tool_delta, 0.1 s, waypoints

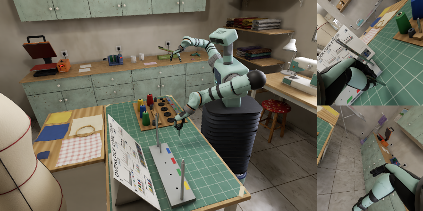R 141 466 1712, 0 100 0, -89 0 45, 81, tips 13 -10 103, 18 89 104, 3 90 105. L 93 628 866, 0 100 0, 96 0 29, 0, tips 12 -32 104, 20 -45 105, 5 -42 105. Base. Camera 1607, -2 48 88, 100 4 0

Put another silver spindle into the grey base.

R501500500500500499500 L438461499500500501500t500495499i499504498m500500500 B501501500
